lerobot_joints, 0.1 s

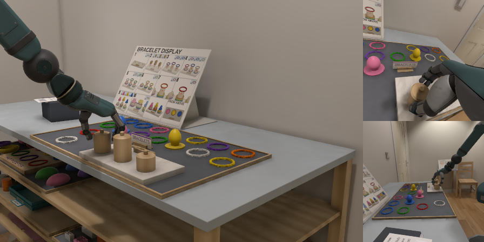R joints -26 -2 144 -4 34, 418 209 869, 1 38 -92, 100 -2 0, 49, tips 15 14 125, 24 78 125, 7 78 125. Torso joints 488. Base. Camera 551 -781 1135, 7 97 -23, 100 -7 0
{"j1.pos": -25.9, "j2.pos": -2.4, "j3.pos": 144.5, "j4.pos": -4.5, "j5.pos": 34.3, "grip.pos": 51, "thumb_x.pos": 15.4, "thumb_y.pos": 14.5, "thumb_z.pos": 124.5, "index_x.pos": 23.7, "index_y.pos": 78.2, "index_z.pos": 125.4, "middle_x.pos": 6.5, "middle_y.pos": 78.1, "middle_z.pos": 125.3, "t1.pos": 488.5, "forward.pos": 0.0, "left.pos": 0.0, "turn_left.pos": 0.0}

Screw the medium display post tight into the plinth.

{"j1.pos": -26.2, "j2.pos": -1.9, "j3.pos": 142.7, "j4.pos": -1.5, "j5.pos": 29.4, "grip.pos": 50, "thumb_x.pos": 15.2, "thumb_y.pos": 14.7, "thumb_z.pos": 124.5, "index_x.pos": 23.6, "index_y.pos": 78.4, "index_z.pos": 125.4, "middle_x.pos": 6.6, "middle_y.pos": 77.7, "middle_z.pos": 124.7, "t1.pos": 488.5, "forward.pos": 0.0, "left.pos": 0.0, "turn_left.pos": 0.0}
